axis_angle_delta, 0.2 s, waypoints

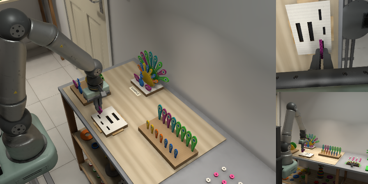R 384 -2 92, 0 0 -100, -100 1 0, 5. Camera 12 -855 971, 43 62 -65, 82 -58 0

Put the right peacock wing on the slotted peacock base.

position: -0.5 -7.6 -0.5; rotation: -0.39 -0.71 -0.59 0.3; gripper: 0.6
